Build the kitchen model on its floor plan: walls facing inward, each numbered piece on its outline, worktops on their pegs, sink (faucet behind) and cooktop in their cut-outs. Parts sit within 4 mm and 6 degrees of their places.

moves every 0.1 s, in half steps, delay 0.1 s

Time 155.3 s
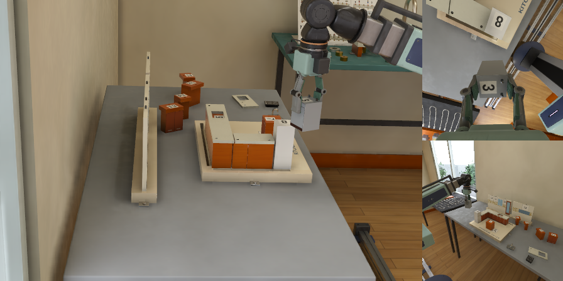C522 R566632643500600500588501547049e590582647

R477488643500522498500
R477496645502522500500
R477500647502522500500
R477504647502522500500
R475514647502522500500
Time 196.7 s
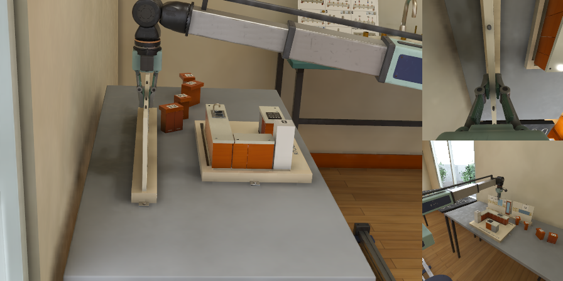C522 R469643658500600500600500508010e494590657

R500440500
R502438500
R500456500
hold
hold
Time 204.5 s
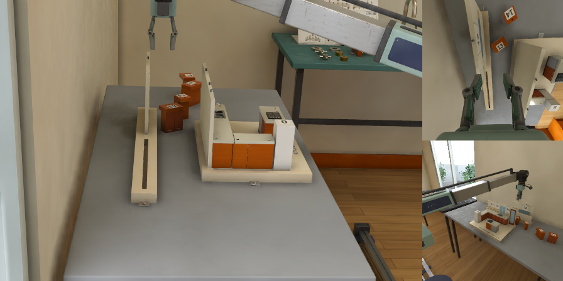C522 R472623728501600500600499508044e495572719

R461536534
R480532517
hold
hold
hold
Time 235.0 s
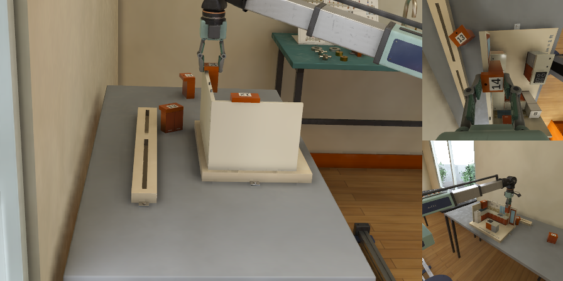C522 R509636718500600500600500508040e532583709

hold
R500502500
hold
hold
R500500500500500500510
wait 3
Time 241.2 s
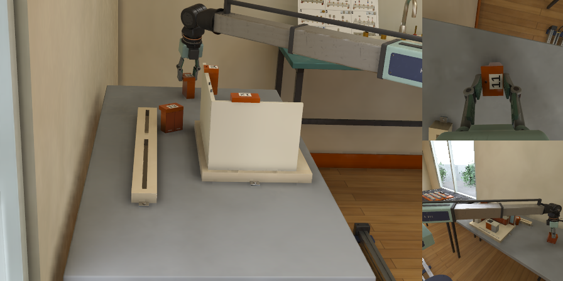C522 R490673820492597525595500530040e514618790

R507416465500502500500
R511406436500504500500
R515406409
R518410392500506500500
R521412382500506500500
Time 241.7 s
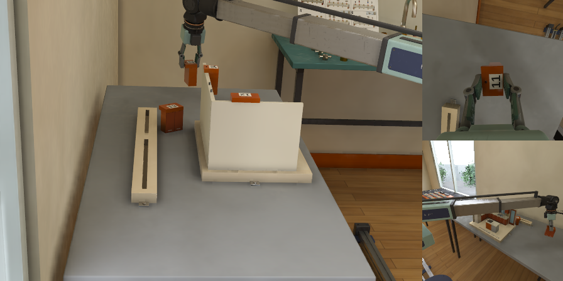C522 R492657810492597525596500529040e516605782

R520414378500506500500
R520414378500506500500
R520414378500506498500
R522414377500506498500
R522414377498506500500
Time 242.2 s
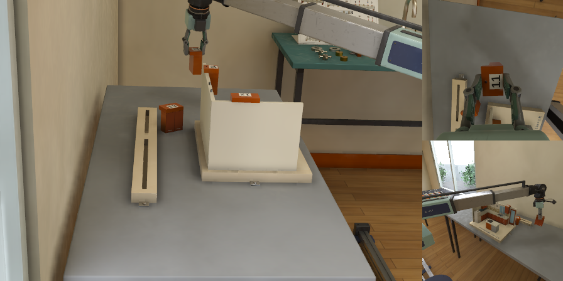C522 R496638784494596526597500524040e521587756

R522414375498506500500
R520414378500506500500
R520416376500506500500
R520418376500506500500
R523428371500506500500
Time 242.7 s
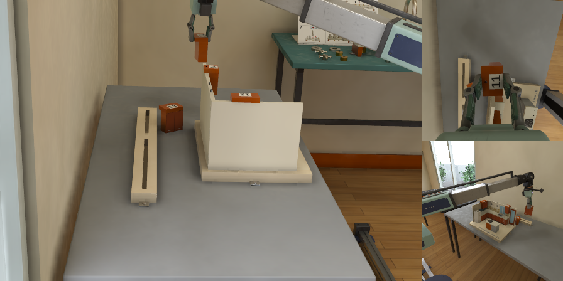C522 R500623762495596526598500521040e524575738

R523440367500506500500
R524456361500508498500
R525470355
R525484353498508500500
R527492352498508500500
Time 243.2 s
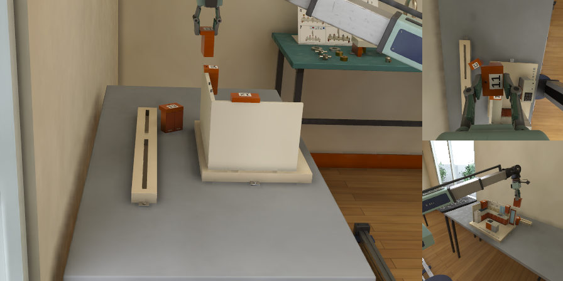C522 R505613735496596526599500516040e529566714

R527496352498508500500
R526500351500506500500
R524502351500506500500
R525506353500506500500
R524516361498508500500
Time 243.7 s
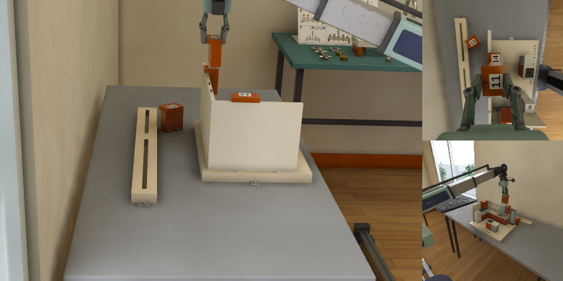C522 R510613703497596526599500511040e535566683

R520532378
R516560407
R511582440500502498500
R505586467
R502574486500502500500
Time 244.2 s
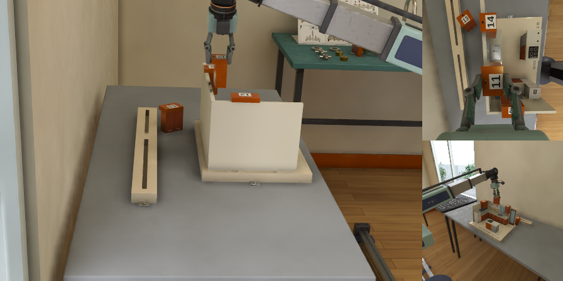C522 R514622686498597526600500508040e538572668

R501550494
hold
hold
hold
hold
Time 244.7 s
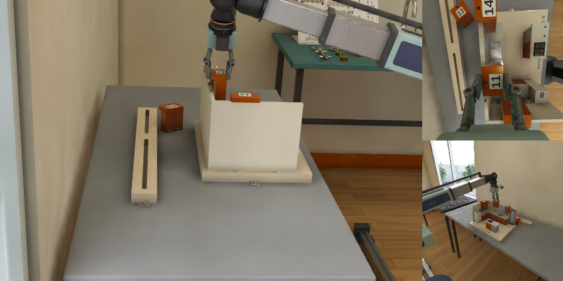C522 R514630684498597526600500507040e539581667

hold
R492512501
R486524500
R486530500
R490526499
R496520501
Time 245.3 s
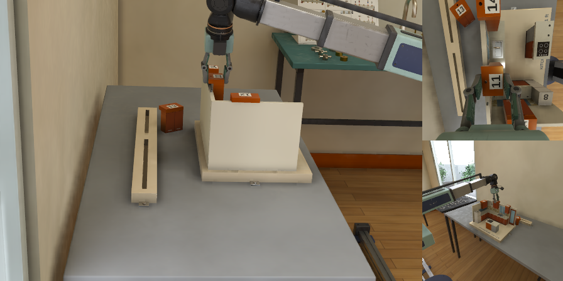C522 R512633684498597526600500507040e538583667

R498518500
hold
hold
hold
R500502500500500500510
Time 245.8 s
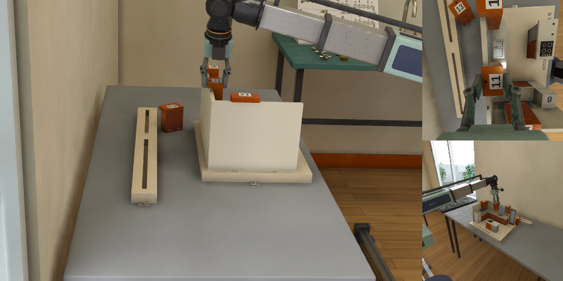C522 R512636684498597526600500507040e537586667

hold
hold
hold
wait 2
R500474500
R498448502
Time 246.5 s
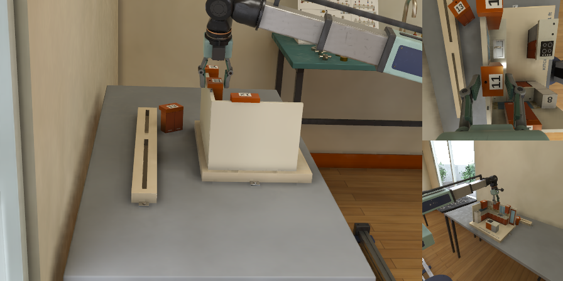C522 R512636684498597526600500507051e537586667

R494434513498506500500
R486440526496514501500
R473460549492528499500
R461482566490538499510
R453498580488544500500
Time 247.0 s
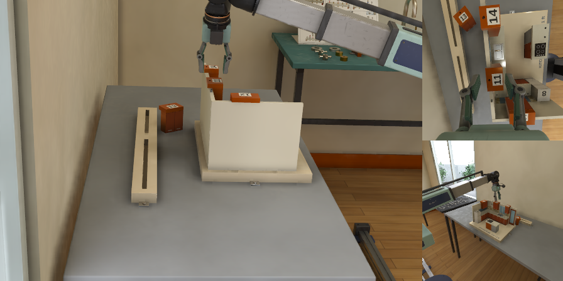C522 R510626688499597524600500501051e534577670

R450506586488548502500
R450510586488548504500
R450510586488548504500
R450510588488548504500
R450510588489550506500
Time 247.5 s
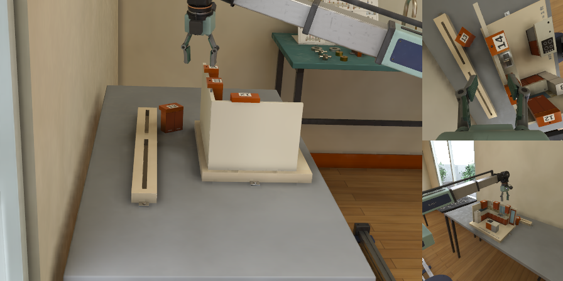C522 R499627705505599515594500467061e519577693

R450514586489548506500
R450524586489548508500
R452550582491546507500
R455576577491542507500
R458600571493540507500
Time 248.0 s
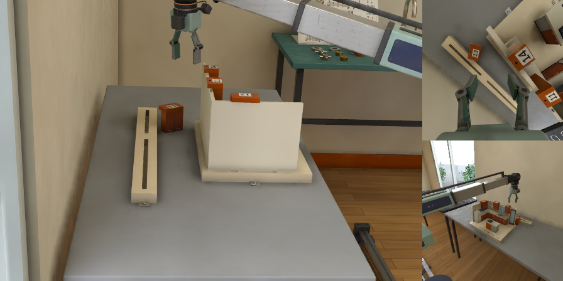C522 R490632722504600505579500438061e509582713

R461614566493538507500
R464620560495534507500
R469618553495528507500
R477602538497520505500
R487580522498512502500
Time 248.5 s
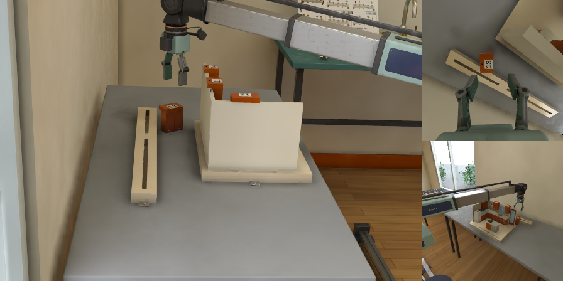C522 R483652733501600501563500423061e505598724

R494550511
R499524504
hold
hold
hold
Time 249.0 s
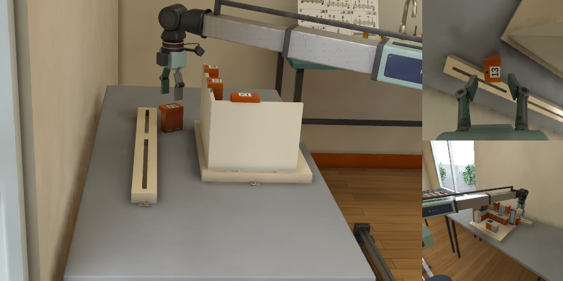C522 R481662736500600500559500419061e504607727

R500528500500502500500
R500554502
R500568502
R500562502
R500542500
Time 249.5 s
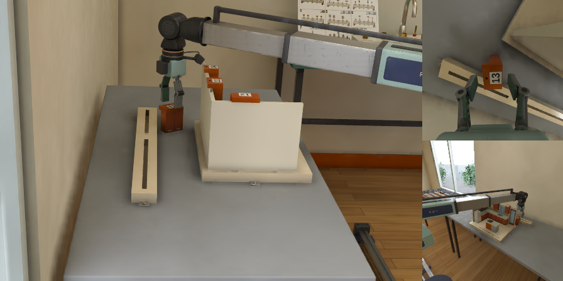C522 R481670737500600500558500419061e504612727

hold
hold
R500502500500500500460
R500500500500500500460
R500500500500500500460
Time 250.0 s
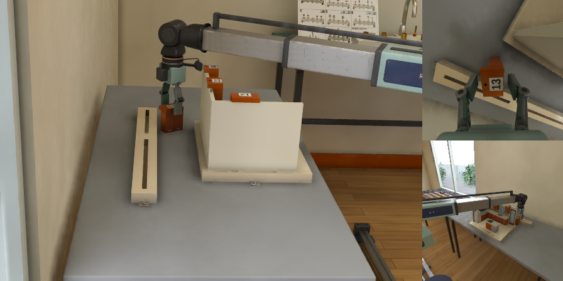C522 R481674737500600500558500419048e504617727

R500500500500500500460
R500500500500500500490
R500500500500500500490
R500500500500500500490
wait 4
R499470496
R501440490500496500500
R501408467500488500500
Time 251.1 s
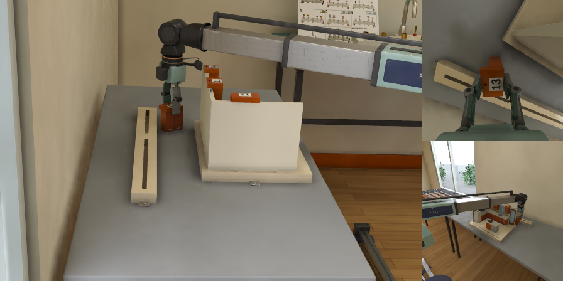C522 R481672736500600500558500419040e504616727

R506392443500480500500
R508388420500472500500
R513386407500466500500
R516388401500462500500
R520390400500462500500
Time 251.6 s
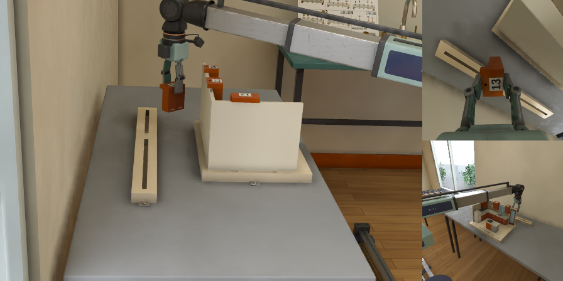C522 R483649722500600500573500431040e506595713

R525388397500462500500
R529390399500462500500
R534390400500460500500
R538390403500460500500
R544394404498460500500
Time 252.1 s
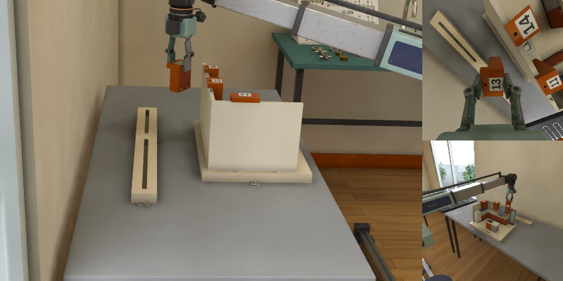C522 R488630704500600501587501450040e511580699

R550404404498460498500
R560428398500456498500
R569456395500454498500
R581480391500450500500
R588494396500450500500
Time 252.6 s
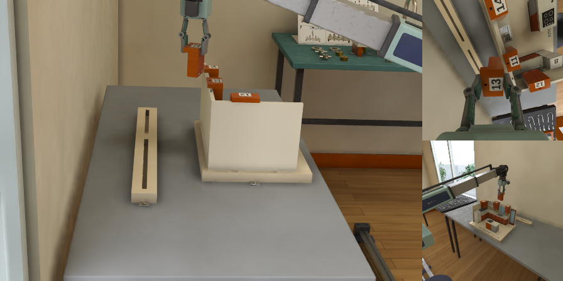C522 R499614684500600500597500478040e521565682

R585510406500454500500
R576528424500460500500
R555558447498472500500
R536584468498482498500
R518590485
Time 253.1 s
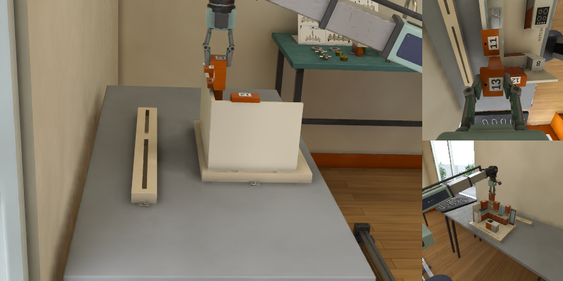C522 R514621668500600500600500506040e538571665

R507578495
R502550498
hold
R500510500
hold
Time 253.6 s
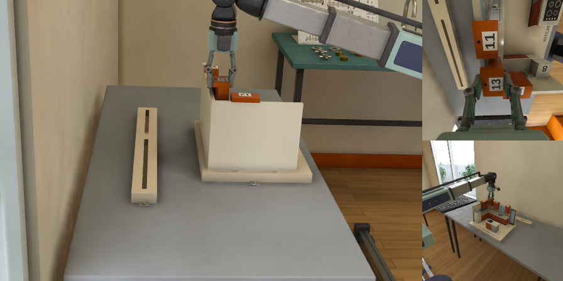C522 R515631667500600500600500508040e539580665

hold
hold
R497506505
R491514507
R487518510502500500500
R487518510
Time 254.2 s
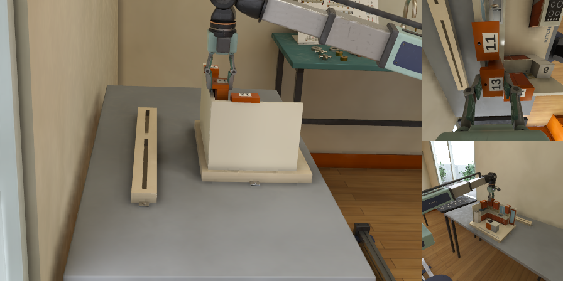C522 R514633668500600500600500508040e538582665

R491518507
R495518505
R498518502
R500516502
R500514500
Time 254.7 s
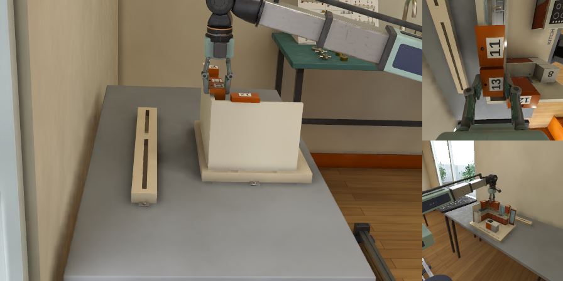C522 R513636669500600501600500508040e537584666

hold
hold
hold
R500502500500500500510
hold
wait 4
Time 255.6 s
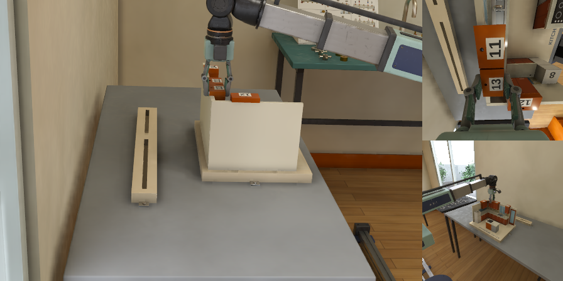C522 R513637669500600500600500508042e537585666

hold
hold
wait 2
R500472500
R504442499
R518408497
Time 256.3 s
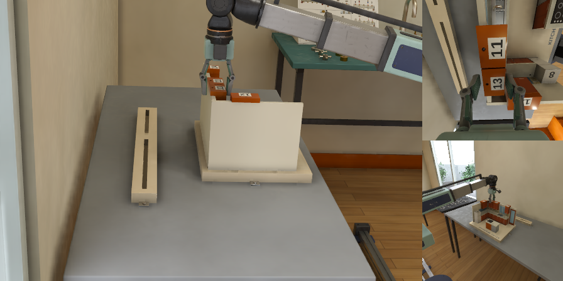C522 R513634669500600500600500508050e537583666

R536390495
R551384492
R560388493500500500540
R556406494500500500540
R544428496500500500540
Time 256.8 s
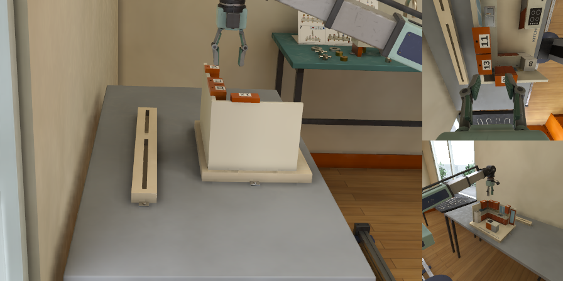C522 R521615668500600500600500508050e543568665

R528458496500500500540
R514478498500500500529
hold
hold
hold
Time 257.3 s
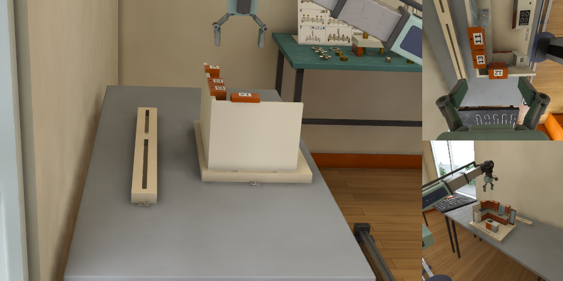C522 R525607668500600500600500508096e548560665

hold
hold
hold
hold
hold
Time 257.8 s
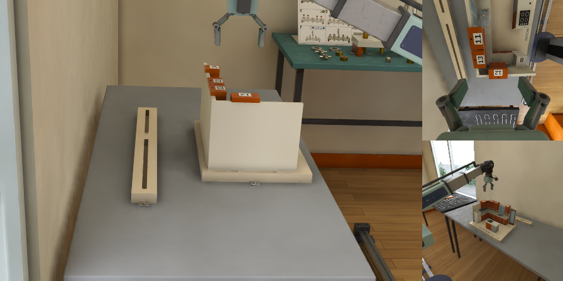C522 R525607668500600500600500508096e548560665

hold
hold
hold
hold
hold
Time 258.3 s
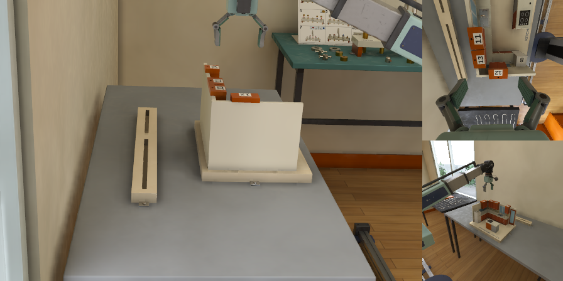C522 R525607668500600500600500508096e548560665

done
